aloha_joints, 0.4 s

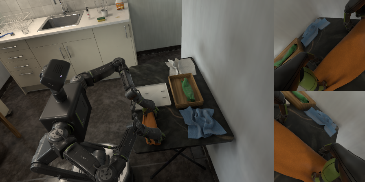R joints 78 39 -86 110 47 -73 66, 511 -102 16, 0 0 -100, 99 17 0, 50, tips 15 16 124, 24 80 125, 6 80 125, -10 40 66, -22 39 59. L joints 88 39 -99 114 48 -71 78, 492 100 16, 0 1 -100, -99 12 0, 46, tips 15 -17 125, 24 -78 125, 6 -78 125, -10 -40 66, -21 -39 59. Torso joints 255. Base. Camera 546 -771 1029, -10 74 -66, 99 0 -15
[1.538, 0.678, -1.721, 1.994, 0.839, -1.240, 1.359, 0.48, 0.015, -0.017, 0.125, 0.024, -0.078, 0.125, 0.006, -0.078, 0.125, -0.010, -0.040, 0.066, -0.021, -0.039, 0.059, 1.365, 0.682, -1.502, 1.920, 0.815, -1.273, 1.153, 0.52, 0.015, 0.016, 0.124, 0.024, 0.080, 0.125, 0.006, 0.080, 0.125, -0.010, 0.040, 0.066, -0.022, 0.039, 0.059, 0.255, 0.000, 0.000, 0.000]

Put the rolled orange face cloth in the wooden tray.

[1.535, 0.675, -1.721, 1.992, 0.836, -1.240, 1.361, 0.27, 0.016, -0.029, 0.123, 0.023, -0.070, 0.124, 0.006, -0.071, 0.124, -0.010, -0.040, 0.061, -0.020, -0.040, 0.055, 1.362, 0.683, -1.503, 1.922, 0.812, -1.272, 1.154, 0.28, 0.015, 0.029, 0.122, 0.023, 0.072, 0.124, 0.006, 0.071, 0.124, -0.010, 0.040, 0.061, -0.020, 0.040, 0.054, 0.255, 0.000, 0.000, 0.000]
